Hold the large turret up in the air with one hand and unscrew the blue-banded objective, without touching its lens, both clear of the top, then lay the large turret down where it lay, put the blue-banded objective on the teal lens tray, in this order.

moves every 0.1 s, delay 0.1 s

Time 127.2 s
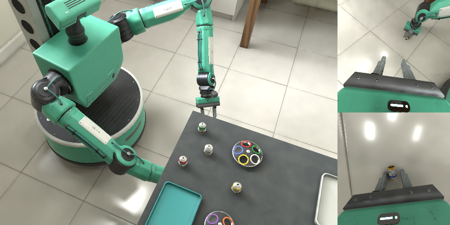C553 R533887397506600504600494493037e451783401 L550819473510574433401500486046e536715577

R497499502
R499499502
R499496502
R498482502
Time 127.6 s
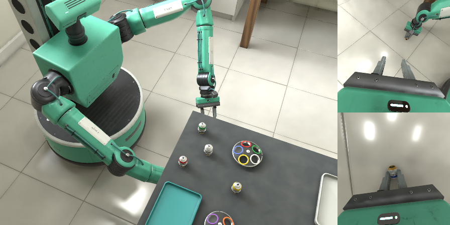C553 R533887398507600504600494493020e450782399 L550820473510574434401500486046e536715577

R495465502
R490453504
R484448506
R480447505e484459465
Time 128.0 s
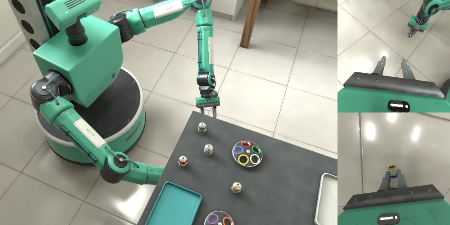C553 R528868400507600503599493493020e445767383 L550819473510574433401500486046e536715577

R478448505e483460470
R477449503499499500500
R478448501498497498500
R478449498495495494500
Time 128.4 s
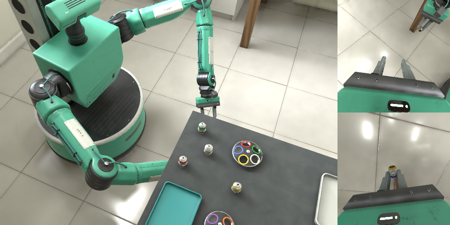C553 R519846401509600502599491495020e436749370 L550819473510574433401500486046e536715577

R479448496492493491500
R480448495491492490500
R480447494491491490500e470465483
R480448492490491491500e470465486
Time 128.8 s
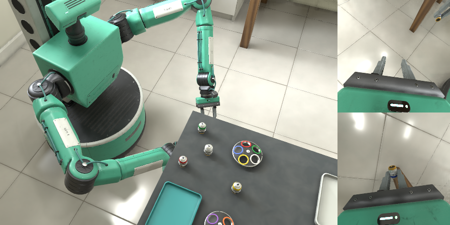C553 R510823399525597491597476509020e423733361 L550819473510574433401500486046e536715577

R481448490489492491500e469468488
R482448490489493491500e469473490
R482447489489492491500e466474491
R483448488489492492500e466476493
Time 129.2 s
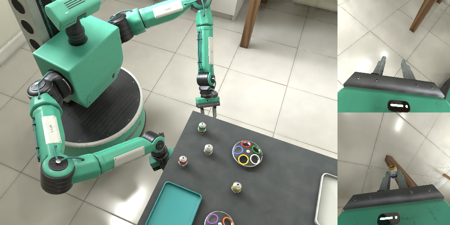C553 R502800394540589479590466526020e408720356 L550819473510574433401500486046e536715577

R484448487488493492500e466480494
R484447486488494492500e466481496
R484447486488494492500e464482497
R485447485487494492500e464485498
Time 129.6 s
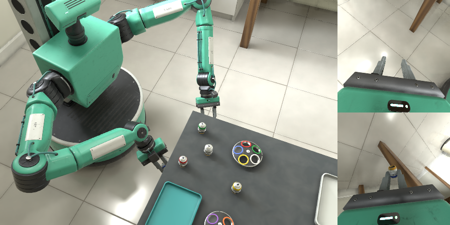C553 R495777388553579469582461541020e391711355 L550819473510574434401500486046e536715577

R485447484486494492500e464487499
R486447484486494493500e465490500
R486447484487495493500e466493501
R487447483486495493500e467495502
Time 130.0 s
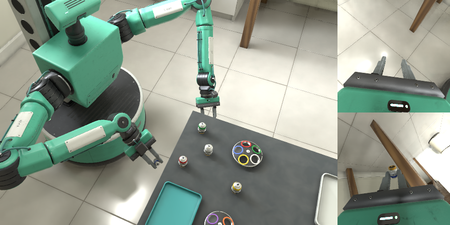C553 R488753381565565459573462557020e375706355 L550819473510574434401500486046e536715577

R487447482486495493500e467499502
R487446482486496493500e470500503
R488446481485497493500e473500503
R489446480485497494500e476502503
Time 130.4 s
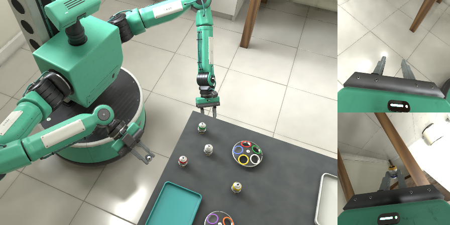C553 R483730373573547451566469569020e360706356 L550819473510574434401500486046e536715577

R489446480485497494500e478504503
R490446480485498494500e480504502
R491447479485498494500e483503503
R492447477485498494500e485503503
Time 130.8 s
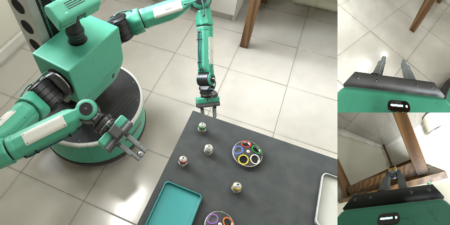C553 R478706364579529446560481577020e351707357 L550819473510574434401500486046e536715577

R492447476484499494500e488503502
R494448476484500494500e492500502
R496448474485500494500
R498449472488500495500
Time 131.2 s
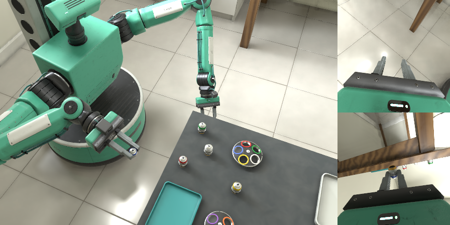C553 R476683352581510442559495581020e347708358 L550819473510574434401500486046e536715577

R501451470491500496500
R506456467495500498500
R511462464498500499500e513483503
R519473462e518482502
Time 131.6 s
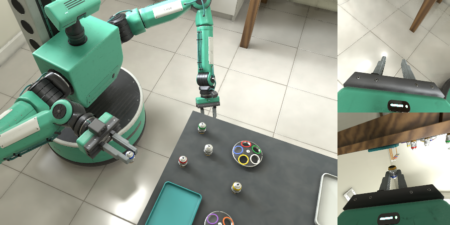C553 R479664337581502442558500581020e351703359 L550819473510574434401500486046e536715577

R525484460e524486500
R532502461e527492498
R534516467e527497497
R529524475
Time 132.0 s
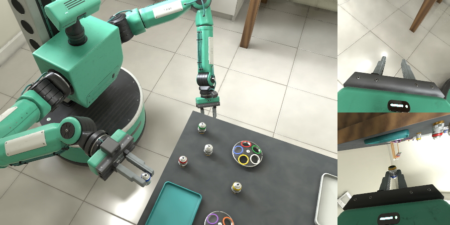C553 R492664320581502442558500581020e361698359 L550819473510574434401500486046e536715577

R522527483
R514525490
R508519496
R503510500
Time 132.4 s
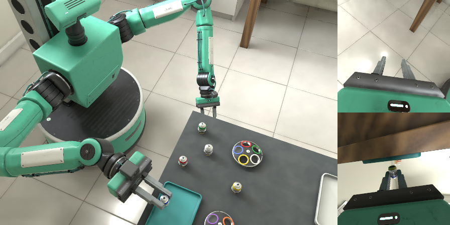C553 R499674314581502442558500581020e366702357 L550819473510574434401500486046e536715577

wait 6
R500498501
hold
hold
R499499501
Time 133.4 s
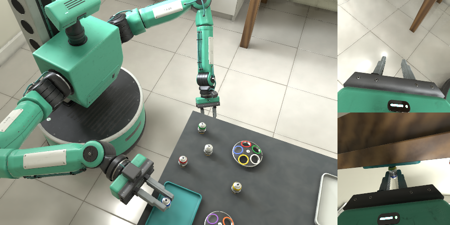C553 R499675314581502442558500581020e366702357 L550819473510574434401500486046e536715577

R499500501
R501504501
R503508500
R502509500
R500507501
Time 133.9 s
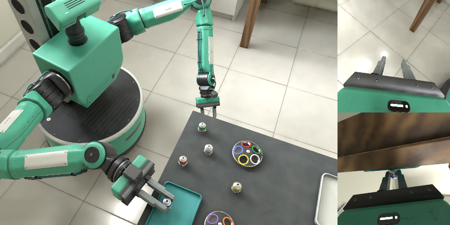C553 R500678314581502442558500581020e367703356 L550819473510574434401500486046e536715577

R499505501
R499503500
R499501500
hold
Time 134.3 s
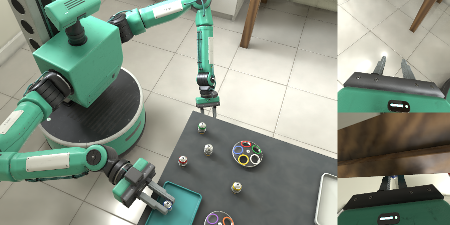C553 R500680314581501442558500581020e366705356 L550819473510574434401500486046e536715577

hold
R500499501500500500500
hold
hold
R499499500
R499499501
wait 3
R500499501500500500522
hold
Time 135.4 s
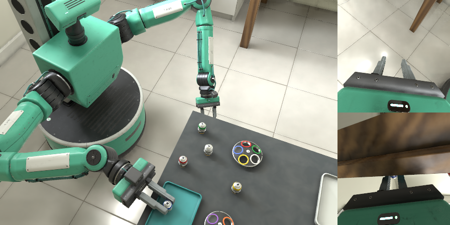C553 R500680314581501442558500581020e366705356 L550819473510574434401500486046e536715577

R500500500
hold
R497499502
R489497508
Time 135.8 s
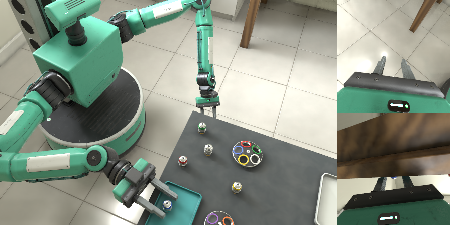C553 R500681314581501442558500581042e366705356 L550819473510574434401500486046e536715577

R480494514
R472488520
R468484523
R469481522
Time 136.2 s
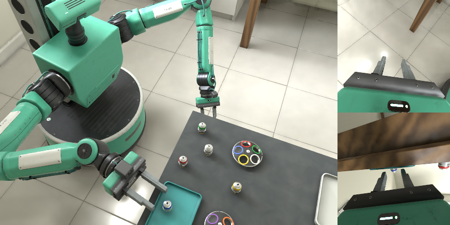C553 R490677321581501442558500581042e356707356 L550819473510574434401500486046e536715577

R474481519
R486488511e492497503
hold
hold
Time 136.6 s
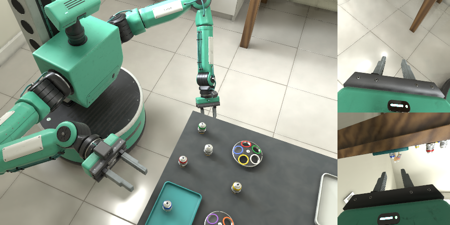C553 R481671327581501442558500581042e351707357 L550819473510574434401500486046e536715577

R500499501
hold
hold
hold
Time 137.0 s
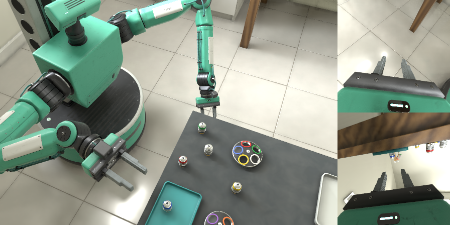C553 R482671327581501442558500581042e352707357 L550819473510574434401500486046e536715577

hold
hold
hold
hold
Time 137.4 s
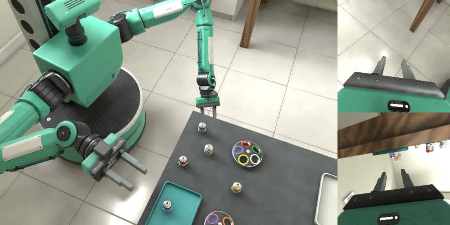C553 R482671327581501442558500581042e352707357 L550819473510574434401500486046e536715577

done
